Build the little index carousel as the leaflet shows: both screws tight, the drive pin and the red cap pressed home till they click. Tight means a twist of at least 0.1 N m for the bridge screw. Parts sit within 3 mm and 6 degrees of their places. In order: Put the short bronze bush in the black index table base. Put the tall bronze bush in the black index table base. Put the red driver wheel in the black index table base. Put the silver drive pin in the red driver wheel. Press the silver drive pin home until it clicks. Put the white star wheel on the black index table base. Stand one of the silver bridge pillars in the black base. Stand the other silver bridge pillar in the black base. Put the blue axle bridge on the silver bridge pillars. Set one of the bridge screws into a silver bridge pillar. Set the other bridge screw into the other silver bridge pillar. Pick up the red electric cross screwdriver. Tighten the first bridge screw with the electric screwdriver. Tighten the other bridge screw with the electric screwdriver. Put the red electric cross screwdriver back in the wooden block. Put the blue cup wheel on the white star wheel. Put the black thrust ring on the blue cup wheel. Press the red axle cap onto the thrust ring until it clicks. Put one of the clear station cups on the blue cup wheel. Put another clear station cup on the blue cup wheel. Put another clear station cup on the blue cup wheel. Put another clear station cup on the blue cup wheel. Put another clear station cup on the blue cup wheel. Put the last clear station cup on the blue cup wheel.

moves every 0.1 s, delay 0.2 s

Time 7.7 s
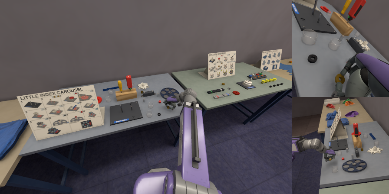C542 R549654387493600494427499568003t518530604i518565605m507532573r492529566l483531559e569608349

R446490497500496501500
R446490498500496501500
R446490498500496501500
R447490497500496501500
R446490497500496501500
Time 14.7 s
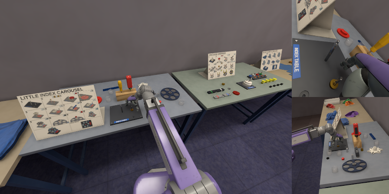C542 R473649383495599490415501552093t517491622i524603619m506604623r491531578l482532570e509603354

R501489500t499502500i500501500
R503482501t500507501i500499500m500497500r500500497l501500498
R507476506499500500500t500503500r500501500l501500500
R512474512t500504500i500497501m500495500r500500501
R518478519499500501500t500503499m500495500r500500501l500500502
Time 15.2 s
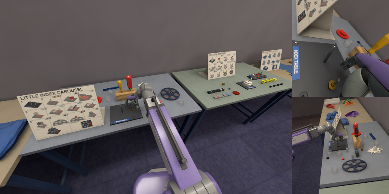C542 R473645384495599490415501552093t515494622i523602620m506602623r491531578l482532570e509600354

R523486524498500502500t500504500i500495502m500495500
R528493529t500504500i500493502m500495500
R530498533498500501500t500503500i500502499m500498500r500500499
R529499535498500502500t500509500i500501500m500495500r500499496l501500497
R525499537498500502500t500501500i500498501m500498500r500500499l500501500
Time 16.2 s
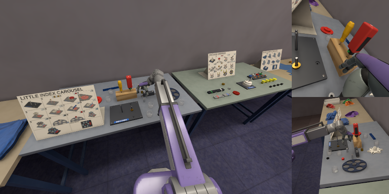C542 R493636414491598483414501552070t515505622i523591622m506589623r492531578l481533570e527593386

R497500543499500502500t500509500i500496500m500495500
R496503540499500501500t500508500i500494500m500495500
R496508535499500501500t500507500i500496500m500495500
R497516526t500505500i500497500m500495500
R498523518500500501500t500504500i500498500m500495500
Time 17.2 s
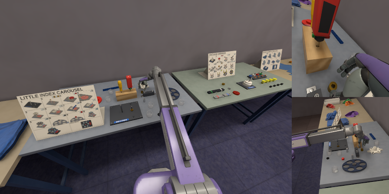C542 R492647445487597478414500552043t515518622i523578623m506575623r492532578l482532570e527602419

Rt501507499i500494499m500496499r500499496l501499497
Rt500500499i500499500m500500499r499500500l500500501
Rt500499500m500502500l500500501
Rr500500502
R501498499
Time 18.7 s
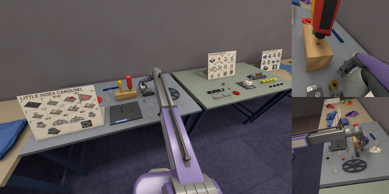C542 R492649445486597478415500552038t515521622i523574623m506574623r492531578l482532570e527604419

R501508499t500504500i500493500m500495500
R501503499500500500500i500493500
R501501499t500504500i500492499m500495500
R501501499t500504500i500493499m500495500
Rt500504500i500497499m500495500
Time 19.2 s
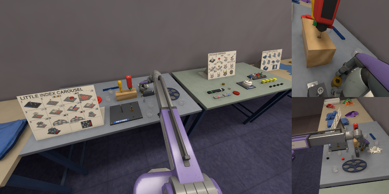C542 R492655445486597478415499553026t515526622i523566623m506569623r492531578l482532570e527609419

Rt500499500i500501500m500495500
Ri500501500m500495500
Rm500495500
Rm500495500
Rt500505499i500499500m500499499
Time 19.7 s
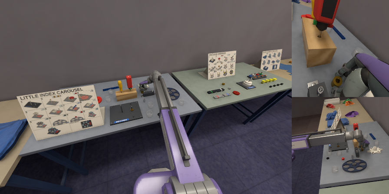C542 R492656445486597478415500553020t515527622i524563623m506561623r492531578l482532570e527610419

Rt500509498i499497500m500499499r500499496l501500497
Rt500508499l502499496
R500495499i500496499m500497498r500499496
R500489499t501507498m500496498r500499496l501499496
R500477496t501508497i500495499m499495498r500499496l501499496
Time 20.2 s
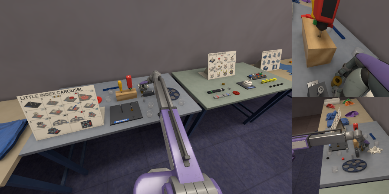C542 R492656445486597478415500553018t515529622i523563623m506560623r492531576l482532568e527610419

R500464490t501509497r500499496
R498460478i499494499r500499496l501500496
R495465464t501509498r500499496
R493473452t501510497i498493498r500499496l501500497
R492480447t502512497m500496499r500499496l501500497
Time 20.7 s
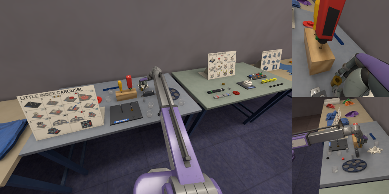C542 R491643441486597478415499553016t515529622i524563623m506558622r492529571l483530562e527599415

R489483445r500500496
R486484446i499492499
R481484448r500500497l500501499
R476484450
R470484454
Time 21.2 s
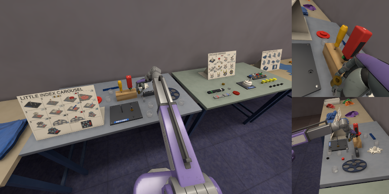C542 R487633417486597479415499553015t515530622i524563623m505557622r492528566l483530558e522590389

R465484458
R462484461
R459484463
R460489466
R464498470
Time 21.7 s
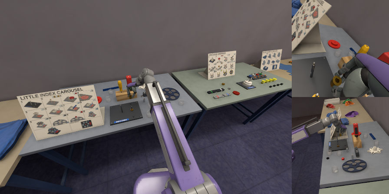C542 R472625393486597479415500553015t515529622i524562623m506557622r492528564l483531557e509584367

R474506478
R487512488
R497511496
R501506499
Rt501512496m501498499r499501499
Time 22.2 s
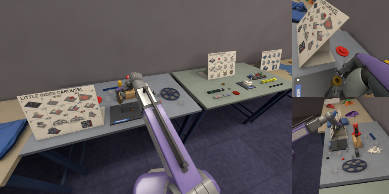C542 R453627380486597479415500553015t515529622i524562623m506557622r492528564l483531557e495588357

hold
hold
R501499500501500500500
R501500501503500500500
R501501501504500500500
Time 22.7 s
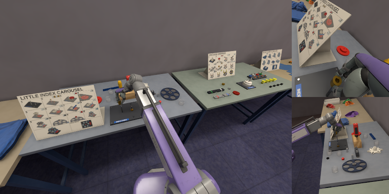C542 R453627378486597478415500553015t515529622i524562623m507558622r492529564l483531557e496587356

R501503501504499500500
R502504500
R502504500502500500500
R501504500
R501505500
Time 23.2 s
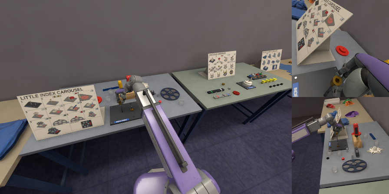C542 R453628379486598483414497552015t515529622i524562623m507558622r492529564l483531557e496588354

R501505500
R501504499
R501501499
hold
hold
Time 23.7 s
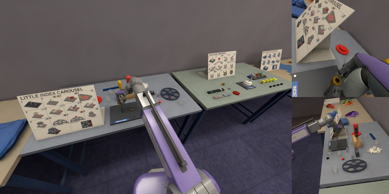C542 R454631379486598484415497552015t515529622i524562623m507558622r492529564l483531557e497590354

R501505500
R501513500
R501523499t503512496
R502529499
R502532500
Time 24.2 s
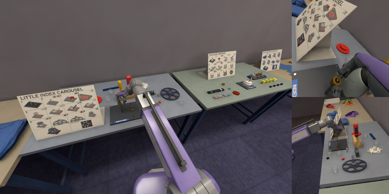C542 R453634379486598484415497552015t515529622i524562623m507558622r492529564l483531557e496593354

R501531500
R501525499
R501517499
R502508499
hold
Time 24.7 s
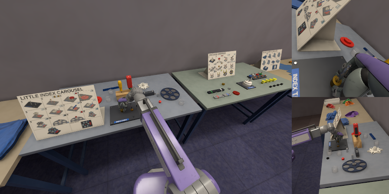C542 R454651379486598484415497552015t516529622i524562623m507558622r492529564l483531557e497606353

hold
R501500500t501509497i498494498m500499499r500500499
Rt500503499i499498500m500499500
R501500499t500499500i500501500m500501500r499500500
Rr499500500
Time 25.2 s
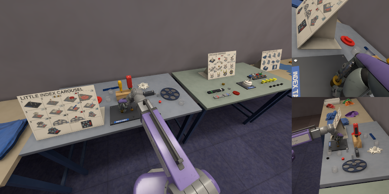C542 R453655381486598484415497553016t516529622i524562623m507558622r492529564l483531557e496611354

Rt500499500i500501500m500501500r499500500
R501498500t500499500m500501500r500500499
R501494500t500497500i500503500m500503500
R501487499t500494500i500508500m500510500r500500503l500500504
R501477499t500494500i500508500m500512500r500501506l500500505
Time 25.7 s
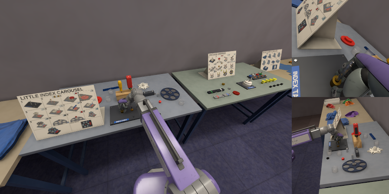C542 R454652379486598484415497552019t515527622i524564623m507559622r492529565l483531557e497608353

R501468499t500497500l500500506
R501463500l500501508
R501464500t500501500r500501503l500501505
R501472500r500501503l500502504
R501482499r500501503l500501502
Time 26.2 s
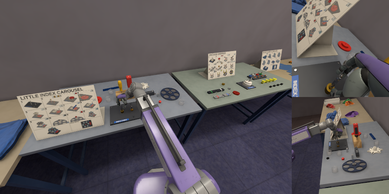C542 R454638379486598484415496552035t515522622i524572623m507572622r492530571l482531564e497598353

R501491499499500500500r499501503l500501502
Rr499501503l500500502
hold
Rr500500502
Rl501500501
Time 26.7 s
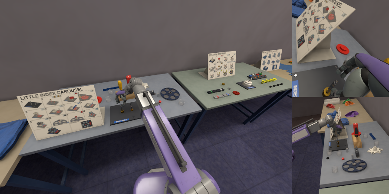C542 R454632379487598484415497552034t515523622i524573623m507572622r491532576l481532568e497591354

Rl501500501
Rl501500502
R501500500
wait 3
R502493500
R502486500
R501475499
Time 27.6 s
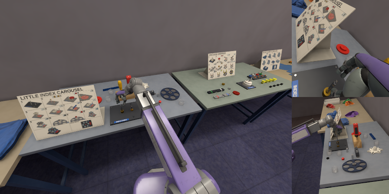C542 R454632379487598484415497552034t515523622i524573623m507572622r491532578l482532570e496591354

R501465499
R501459499
R501460499
R501470499
R501481500
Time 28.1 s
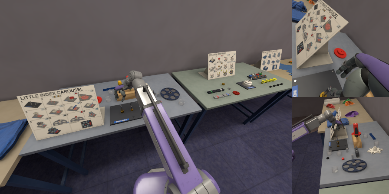C542 R454618379487598484415497552034t515523622i524573623m507572622r491532578l482532570e496579354

R501491500
hold
hold
hold
B503502500
B513508500
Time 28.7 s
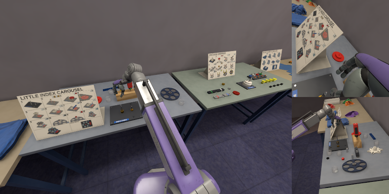C542 R454609379487598484415497552034t515523622i524573623m507572622r491532578l482532570e496572355

B526516500
B537523500
B544527500
B546529500
B544528500
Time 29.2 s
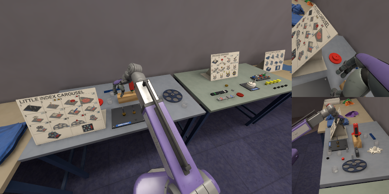C542 R451609385486598484415497552034t515523622i524573623m507572622r491532578l482532570e493572361

B538523500
B527516500
B514509500
hold
hold
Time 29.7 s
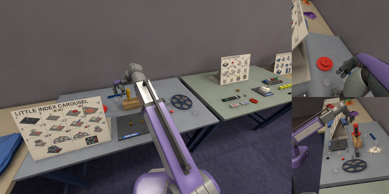C542 R452610383487598483415497553034t515523622i524573623m507572622r491532578l482532570e494572359

hold
hold
hold
hold
R496502500501498500500t500499500m500501500
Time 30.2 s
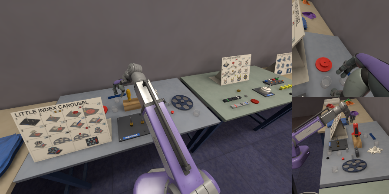C542 R452610383486598484415497553034t515523622i524573623m507572622r491532578l482532570e494572359

R490506500501496499500i500501500m500502500
R480512501502491498500t500497500i500503500m500503500
R472517501503488498500t500499500i500501500m500501500
R465522502504485498500t500496500i500504500m500504500
R461525502504483498500t500499500i500501500m500501500
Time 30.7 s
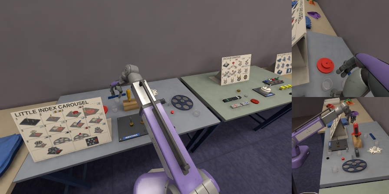C542 R446614384490598485411498545038t515521622i524574623m507574623r491532578l482532570e490574361

R460525502505482498500t500496500i500504500m500504500
R460524502505483499500t500499500i500501500m500501500
R459525502505483499500t500496500i500504500m500504500
R459525502506482500500t500499500i500501500m500501500
R460525502506482500500t500496500i500504500m500504500
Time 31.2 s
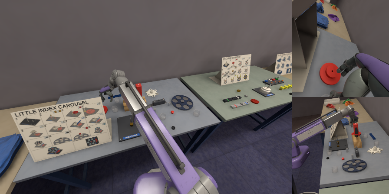C542 R426627385498600491401499516044t515518622i524577623m507578623r491532578l482532570e470583368

R462525501505484500500t500498500i500502500m500501500
R469528501504487500500t500495500i500505500m500505500
R478530501503490501500t500497500i500502500m500502500
R489524500502495501500t500494500i500505500m500505500
R497516500501498501500t500492500i500507499m500507500
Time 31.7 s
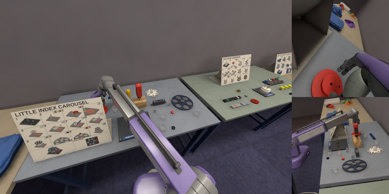C542 R406642387501600499401501487054t515513622i524582623m507582623r491532578l482532570e450594375

R501507499t500492500i500507499m499508500
R501502500
Rm500502500
hold
R501498499
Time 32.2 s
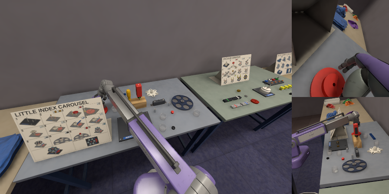C542 R404648387500600500401500484071t515504622i524590622m506591623r491532578l482532570e447601376

hold
hold
R501498499
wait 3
R501504500
R501510500t500501500i500499500m500498500
R501514500t500502500
R502513500
R501508500i500499500
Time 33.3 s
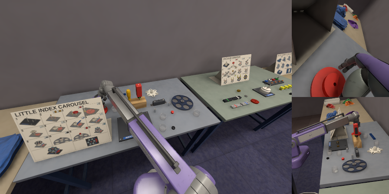C542 R404649387500600500401500484071t515504622i524590622m507591623r491532578l482532570e447603376

R501502499
Ri500499501
Rt500501500i500494501m500498500
Rt500504500i500492500m500495500
Rt500505500i500496500m500495500
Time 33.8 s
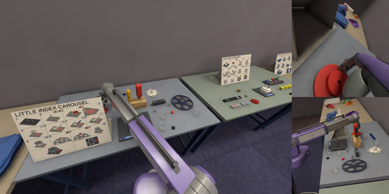C542 R404654387500600500401500484068t515506622i524589623m507589623r491532578l482532570e447606375

Ri500498500m500495500
Rt500501500i500496500m500495500
Rt500497500m500495500
Ri500501500m500495500
Rm500495500
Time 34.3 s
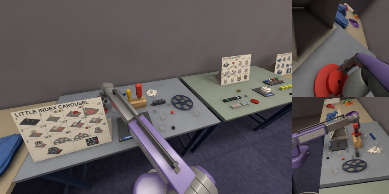C542 R404654387500600500401500484057t515510622i524582623m506583623r491532578l482532570e447606375

Rt500501500i499500500m499500500
Rt500506500i499496500m500499500
Rt500511499i499493500m500497499r500499496l501500497
Rt500513499i500493500m500494499l501499496
Rr500499496l502499496
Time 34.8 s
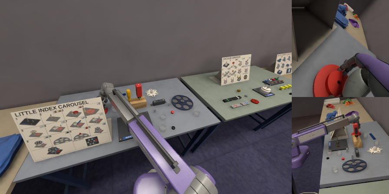C542 R404654387500600500401500484055t515509622i523580623m506579623r491531578l482532570e447606375

Rt501511499i499490499m500494499r500499496l501499496
Rt501511499i499488499r500499496l501500496
Rm500498500r500499496l501499496
Rt502512498r500499496l501500496
Ri498488499r500499496l501500496
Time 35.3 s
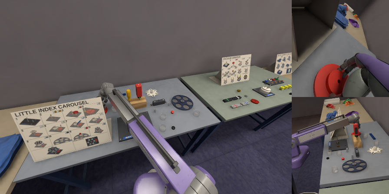C542 R404654387500600500401500484050t515512622i524581623m506573622r491530572l483531563e447606375

Ri498489499r500499496
Rt502511498i498490499r500499496l500500498
R501499500r500500496
Ri498488500r500500496
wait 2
R501493500
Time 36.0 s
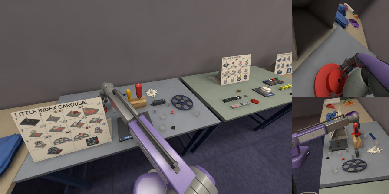C542 R404654387500600500401500484049t515514622i524582623m506573622r492528566l483531557e447606376

R501485500
R501470499
R501458499
R501449498500501500500
R502445498500503500500
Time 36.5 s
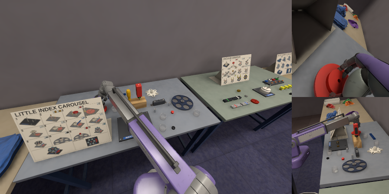C542 R404650383500600500401500483049t515514622i524582623m506573622r492528566l483531557e447603371

R504443496500507500500
R507444494500510500500
R508444492500513500500
R510447491500516500500
R511452491500518500500
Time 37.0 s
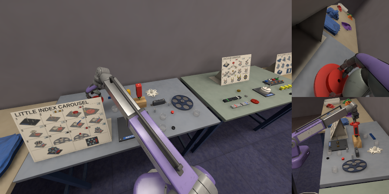C542 R405623381500600500400500492049t515514622i524582623m506573622r492528566l483531557e448579368

R511456490500519500500
R511460490500519500500
R511464489500519500500
R511467490500518500500
R511467490500518500500
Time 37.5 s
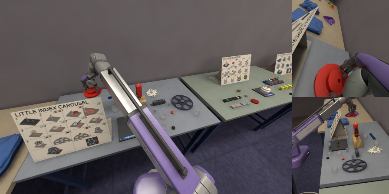C542 R411597381500600500403500525049t515514622i524582623m506573622r492528566l483531557e454557361

R510470491500517500500
R509473491500516500500t501509498m501500500r500500497
R507480494500512500500
R505486496500507500500
hold
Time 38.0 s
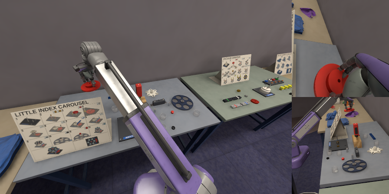C542 R415581377500600500416500554049t515514622i524582623m506573622r492528565l483531557e456544349

hold
R501498499
hold
hold
B500497500
B498489500
